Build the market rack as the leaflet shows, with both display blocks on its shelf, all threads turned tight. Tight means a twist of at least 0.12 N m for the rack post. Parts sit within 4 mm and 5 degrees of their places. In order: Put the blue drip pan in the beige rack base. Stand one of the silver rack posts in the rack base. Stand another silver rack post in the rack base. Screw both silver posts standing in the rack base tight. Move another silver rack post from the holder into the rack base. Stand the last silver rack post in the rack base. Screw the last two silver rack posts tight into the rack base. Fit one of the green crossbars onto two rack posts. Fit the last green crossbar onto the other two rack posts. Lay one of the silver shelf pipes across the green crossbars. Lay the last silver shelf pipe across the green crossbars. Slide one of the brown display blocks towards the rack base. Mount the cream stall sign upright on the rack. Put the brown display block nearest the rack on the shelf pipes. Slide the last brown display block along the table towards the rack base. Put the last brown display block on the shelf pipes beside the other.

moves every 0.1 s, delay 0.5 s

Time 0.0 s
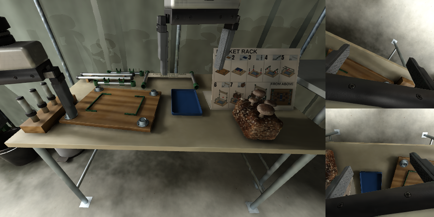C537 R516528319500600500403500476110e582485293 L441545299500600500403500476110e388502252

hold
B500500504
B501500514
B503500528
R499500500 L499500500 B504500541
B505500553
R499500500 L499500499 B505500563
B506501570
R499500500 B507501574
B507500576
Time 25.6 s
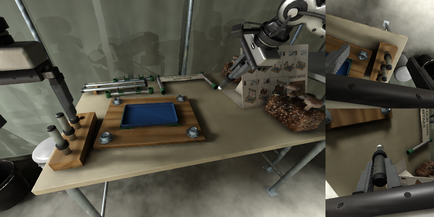C537 R562547363488585551490448585021e615521284 L441545299500600500403500476110e388502252

B546500487
R500501501500501500500 B555499485
B560499484
B561499484
B559499484
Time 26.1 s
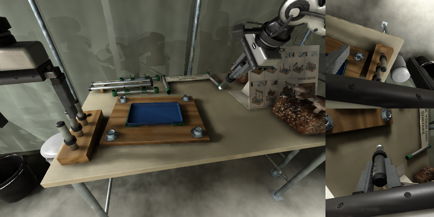C537 R563547363488585551490448585021e616521284 L441545299500600500403500476110e388502253

B554499486
B545500488
B534500491
B520500494
hold
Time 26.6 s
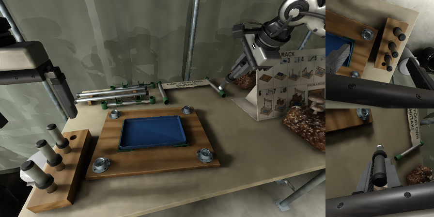C537 R563547363488585551490448585021e616521284 L441545299500600500403500476110e388502252

hold
hold
hold
hold
hold
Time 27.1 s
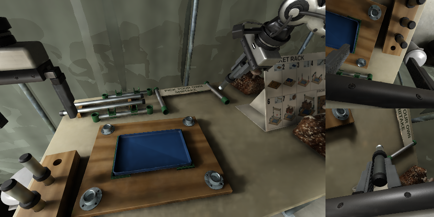C537 R563548363488585551490448585021e616521283 L441545299500600500403500476110e388502252

L488508498500492500460
L476518496500482500460
L466527493500475500460
L464531493500472500474
L468531494500474500500
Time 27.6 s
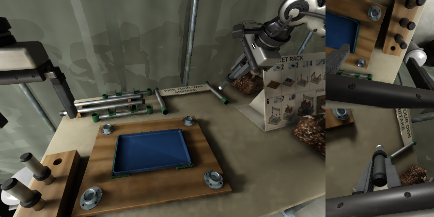C537 R563547363488585551490448585021e616521284 L441545299500600500403500476110e388502252

L476526496500479500500
L487516497500488501500
hold
hold
L500499501500500500500
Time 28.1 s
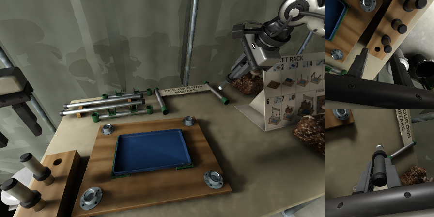C537 R563547363488585551490448585021e616521284 L426558296500600500422500438044e379512242

hold
L500501500e501496499
L501509500
L501517500
L500525500
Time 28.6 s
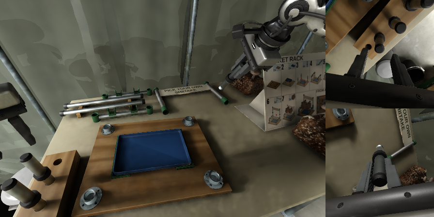C537 R563547363488585551490448585021e616521284 L422562296500600500429500430044e377514240

L500528500
L500527500
L500524500
L500519500
L500513500
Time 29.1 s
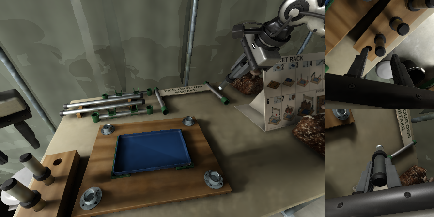C537 R563547363488585551490448585021e616521284 L422569296500600500429500430044e377515240

L500507500
hold
hold
L500499500500500499460
L500499500500500499460
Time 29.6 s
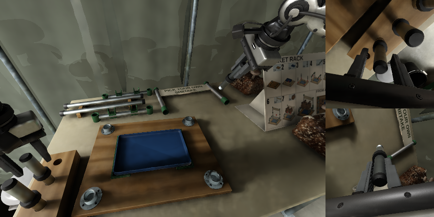C537 R563547363488585551490448585021e616521284 L422580296500600500429500430044e376519241

L500500500500500500461
hold
hold
hold
R490504499497493499500 L500492500
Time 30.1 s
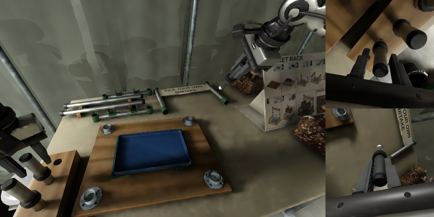C537 R563547363488585551490448585021e616521284 L422581296501600500429500430021e376520241

R480508499493485497500 L500482500
R472512499490479496500 L500474500501498500500e502489497
R468513498488475495500 L500472501500494500500e502487497
R466515497488473493500 L501473503500487500500
R466515498489473492500 L503477506500480500500
R467516498490473491500 L505483510500474500500
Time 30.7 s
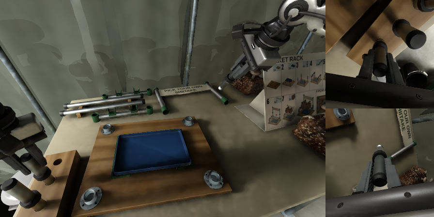C537 R560549363486587547484451586021e614520287 L422579296500600500429500430021e376519240

R468517498491473490500 L506488514500470500500
R470519499492473488500 L506491516500467500500
R474519499493474488500 L507493517500467499500e510488513
R480518499494477490500 L507495518501467499500
R487516499496482492500e475500512 L507496519501467500500
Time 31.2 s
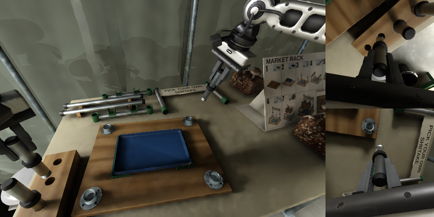C537 R541557362482597516436476573021e599516301 L424565298500600500452500412021e379513242

R494510500498490495500 L508497519500467500500
L508498519500467500500
L508498518500467500500
L508499518500467500500
L508499519500467500500e514492514
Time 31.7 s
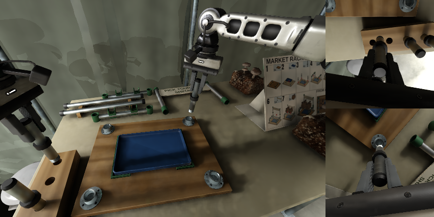C537 R529566361497600500409497542021e581516311 L427561307500600501504501400021e384507249

L508500519501467500500e515491513
L507499519501467500500
L507499518500467500500
L508500519500467500500
R500500500 L508501519500466500500
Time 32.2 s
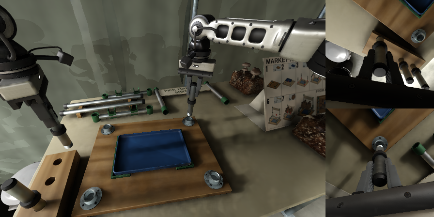C537 R528568361500600499407500537021e580516312 L431561317500600500561500421021e391504258

L507501518500466500500
L507501518501467500500
L508501519501467500500e517496512
L508501519500467500500e519496513
L508501519500467500500e519498513
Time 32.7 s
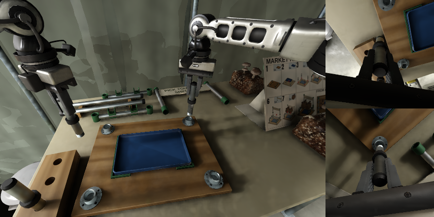C537 R528568361500600499407500537021e580516312 L435560327500600500596500471021e399501266

L507503518500467500500e518501513
L507504518500467500500e518503512
L507505517500467500500e518504512
L507507516501468500500e516505511
L506509514501469500500e514506510
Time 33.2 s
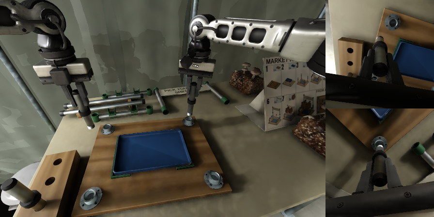C537 R528568361500600499407500537021e580516312 L439561337500600500595500532021e409500273

L504510511500472500500e512506509
R500499500500499500500 L503509508500478500500e509504506
L502506504500488500500
hold
hold
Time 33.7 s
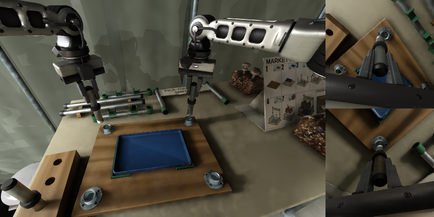C537 R528568361500600499407500537021e580516312 L443564346499600501560500580021e418503280

L500499499500500500500
hold
hold
hold
hold
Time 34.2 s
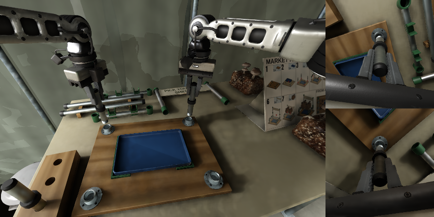C537 R528568361500600499407500536021e580516312 L444568349500600500536500593021e420504281

hold
R499499500
hold
R500499500
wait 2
R500503500 L500502499
R500506499 L501506499
R501510499500501500500 L501510499
R501512500 L501511500
R500513500 L500512500
R499512499 L500512500
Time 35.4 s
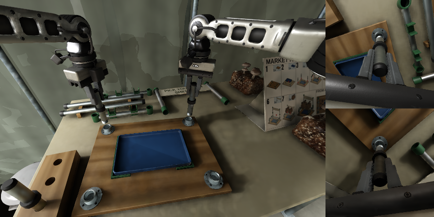C537 R528568361500600499407500536021e580516312 L444568349500600500537500593021e420504281

R500510499 L500511500e496509502
R500508500 L500508500e495509502
hold
hold
hold
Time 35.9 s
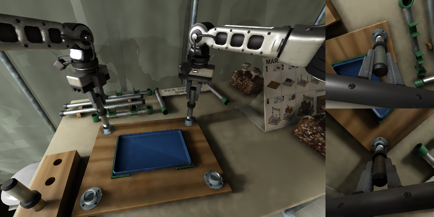C537 R528574361500600499407500537021e581519312 L444573349500600500537500593021e419506282

R501501501500522499500 L500500500500521500500
R501501501500544499500 L500500500500542500500
R501501501500554499500 L500500500500551500500
R501501501500555499500e498494499 L500500500500552500500
R501501501500555499500 L500500500500552500500
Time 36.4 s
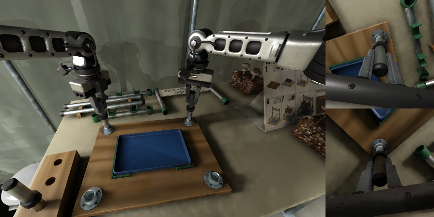C537 R528576361500600499407500537021e581519312 L444576349500600500537500593021e418509283

R501501501500555499500 L500500501500551500500
R501501501500555499500 L500500501500551500500
R501501500499556499500 L501500501500552500500
R501501500499556499500e496493500 L501499501500552500500
R501501500499555499500 L501499501500552500500
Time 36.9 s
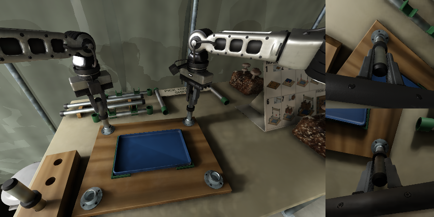C537 R528576361499600499462500593021e581517312 L444576349500600500591500541021e416512283

R501501500499554499500 L501499501500552500500e501502502
R501501500499554499500 L501499500500552500500
R501501500499555499500 L502499500500552500500
R501500499498555499500 L502499500500552501500
R501500499498554499500e495494500 L502499500500552501500
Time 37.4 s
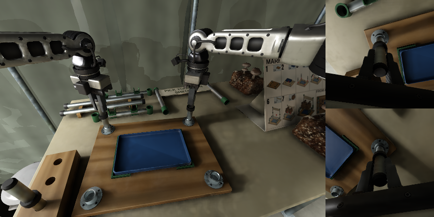C537 R528576361499600500559500581021e580515311 L444576349500600500586500450021e414515283

R500500499499554500500 L502499500500552501500
R500500500499555500500 L502499500500552501500
R500500500499555500500e494493500 L502499499500552501500
R500500500499554500500 L502499499500552501500
R500500500499554500500 L502499499500552501500
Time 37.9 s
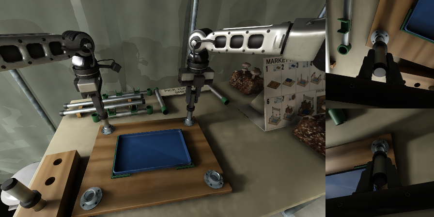C537 R529576361500600500600500494021e580512311 L444576349500600500509500400021e413517283

R500500500499554500500 L502499499500552501500
R500500500499555500500e498499501 L501499499500552501500e501500500
R500500500499555500500 L501499499500552501500
R500500500500551500510 L501499499500548501510
R500500501500532500500 L501499499500531500500
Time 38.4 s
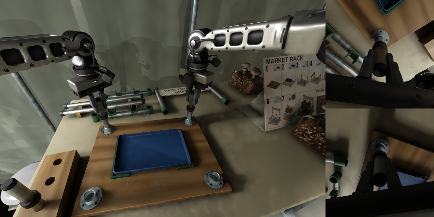C537 R529576361500600500549500413021e578509310 L444576349500600500424500435021e413520284

R500500501499512500500
hold
R499500500500496500500 L500500500500496501500
R500500500500477500500 L500500500500477501500
R500500500500457501500 L500500500500457500500
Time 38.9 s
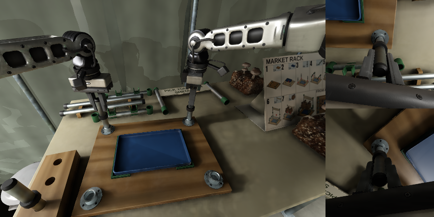C537 R529577361500600500458500409031e577507310 L444576349500600500402500519031e413521284

R500500500500448501500 L500500500501447500500
R500500500500446500500 L500500500501445500500e501492499
R500500500500445500500 L500500500500445500500
R500500500500445501500 L500500500500445500500
R500500500500445501500 L500500500500445500500
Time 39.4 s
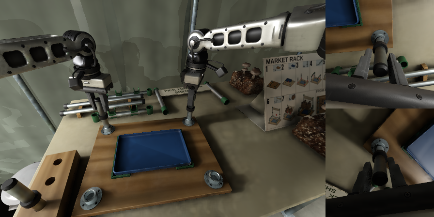C537 R528577361501600499475499403031e577509310 L444576349499600500400499501031e413521284

R500500500500445500500 L500500500500445500500
R500500500500446500500 L500500500500445500500
R500500500500446500500e501502500 L500500500501444500500
R500500500500445501500 L500500500501444500500
R499499500500445501500 L499500500500445500500
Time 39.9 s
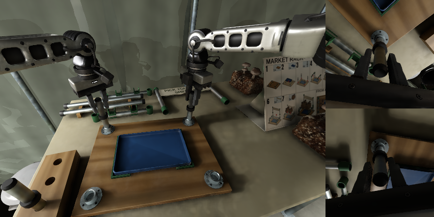C537 R528576361500600499568499427031e579513311 L444576349499600500446500416031e414518284

R500500500500446500500 L500500500500445500500
R501500500500446500500 L500500500500445500500e502493498
R500500500500445500500 L500500499501445500500
R500500500500445501500 L500499500501445500500
R500501500500445501500e501501500 L500500500500445500500
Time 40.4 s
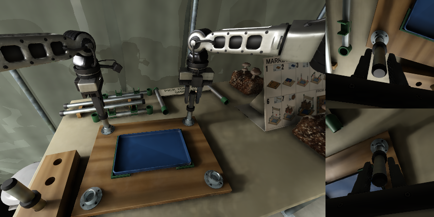C537 R528576361500600499598500518031e580515312 L444576349499600500543500410031e414516284

R500500500500445500500 L500500500500445500500
R499500500500445500500 L501500500500445500500
R500500500500446500500 L500500500500445500500e505492499
R501500500500446500500 L500500500500444500500
R500500499499445500500 L500499500500444500500
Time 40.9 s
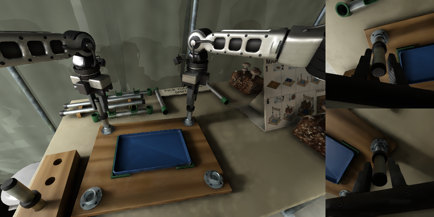C537 R528576361500600499537501593031e581518312 L444576349499600500599501489031e415513283

R500500500499445500500 L500500500500445500500
R500500501500446501500 L500500500500445500500
R500500500500446501500e501501500 L500500500500445500500
R500501499500445500500 L500500500501445500500e500498500
R499500500500445500500 L500500500500445500500
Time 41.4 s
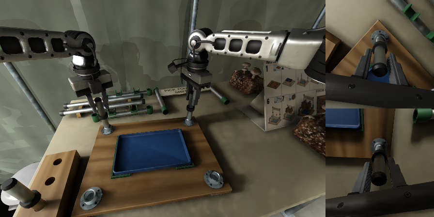C537 R528576361500600499442501581031e581520312 L444576349499600500561500579031e418510283

R500500500500449500500 L500501500500449500500
R500500500500468500500 L500500500500467500500
R500500500500488500500
R500500500
R500500500500500500469 L500500500500500500469
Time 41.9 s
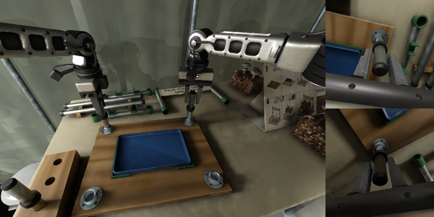C537 R528577361500600499400500494031e581521313 L444576349500600500465500594031e419508283

hold
R500500500 L501500500
hold
hold
hold
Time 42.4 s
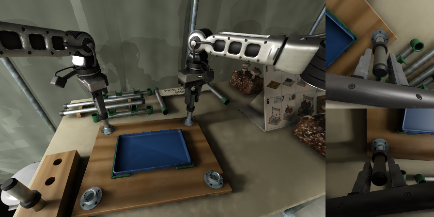C537 R528577361500600500410500457031e581522313 L444576349500600500432500573028e419507282

R500500500500522500500 L501500500500522500500
R500500500500543500500 L501500500500544500500
R500500500500552500500 L501500500500553500500
R500500500500552500500e499494499 L501500500500554500500
R500500500500552500500 L501499500500554500500
R500500500500552500500 L501499500500554500500
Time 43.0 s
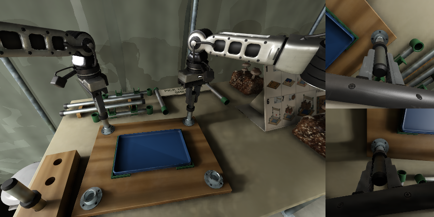C537 R528577361500600500405500468021e581522313 L444576349500600500441500580021e419507283

R500500500500552500500 L501499500500554500500
R500500500500553499500 L501499500500554500500
R500499500500553499500 L501499500500554500500
R500499500500552499500e498494500 L501499500500554500500e499502500
R500499500500552499500 L501499500500554500500
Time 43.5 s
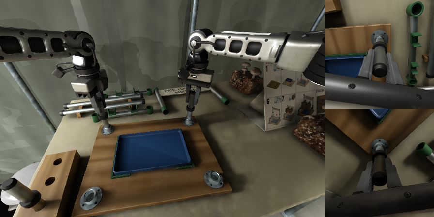C537 R528577361500600499419500558021e581520312 L444576349500600500533500594021e417511283

R500499500500552499500 L501499500500553500500
R500499500499552499500 L501499500500553500500
R500499500499553499500e496493500 L501499500500553500500
R500499501499553499500 L501499500500553500500
R500499501499552499500 L501499500500553500500
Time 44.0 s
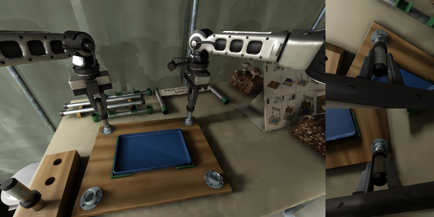C537 R528577361500600500502500600021e581518312 L444576349500600500597500525021e415514283

R500499501499552499500 L501499500500554500500
R500499501499553499500 L501499500500554500500
R500499501499553499500 L501499500500553500500
R500499501499552499500e495493499 L501499500500553500500
R500499501499552500500 L501499500500554500500e500501500
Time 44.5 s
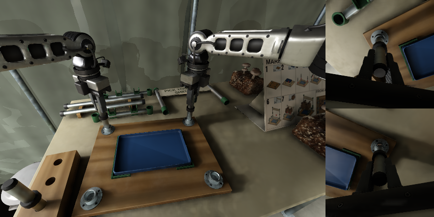C537 R528577361500600500588500547021e581516312 L444577349500600500568500427021e414517284

R500499501499553500500 L501498500500554500500
R500499501499553500500 L501498500500553500500
R501498501499552500500 L500498500500553500500
R501498501499552500500 L501498500500553500500
R501498501499553500500 L500498500500553500500
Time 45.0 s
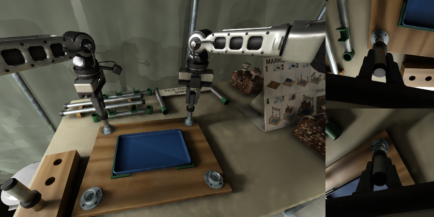C537 R528577361500600500593500464021e580513311 L444576349500600500487500401021e413519284

R501498501499553500500e495492499 L500498500500553500500
R501498501499549500510 L500498500500550500510
R501498500499531500500 L501498500500531500500
R500499500499512500500 L500500499500511501500
hold
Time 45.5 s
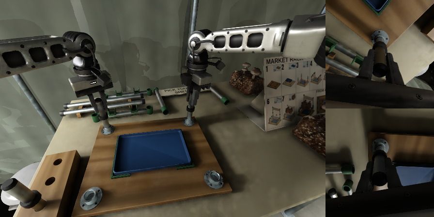C537 R528577361500600500523500403021e579511311 L444577349500600500410500455021e413521284

R500500500500496500500 L499501500500497500500
R500500499500478500500 L499500500500478500500
R500500500500459500500 L500500500500458500500e502495500
R500500500500449500500 L500500500500449500500
R501500500500448500500 L500500500500448500500
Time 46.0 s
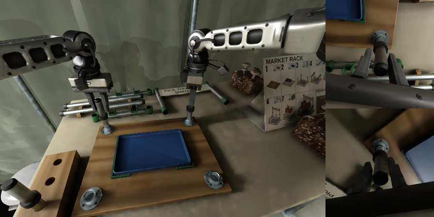C537 R528577361500600499476499403031e577509310 L444576349499600500400499501031e412522284

R500500500500448500500 L500499500500447500500
R500500500500448500500 L501500500500447500500
R500501500499447501500e501503501 L501500500501447500500
R500500500499447501500 L500500500501447500500
R500500500500448500500 L499500500500447500500
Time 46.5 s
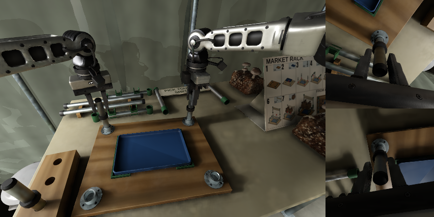C537 R528576361500600499544499410031e579511311 L444576349499600500422499437031e413520284

R500500500501448500500 L500500500500447500500
R500500500500448501500 L501500500500447500500e502493498
R500500500500448501500 L500499500501447500500
R500500500500447500500 L500500500500447500500
R500500500500447500500 L500500500500447500500
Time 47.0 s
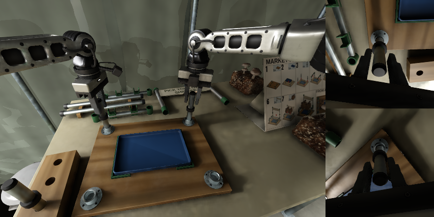C537 R528577361500600499600499494031e579514311 L444576349499600500518500402031e413519284

R500500500500448500500e500501500 L500500500501447500500
R500500500500448501500 L500500500501447500500
R499499500500447501500 L500500500500447500500
R500501500500447500500 L500500501500447500500
R501501500500448500500 L500500500500447500500e503492499
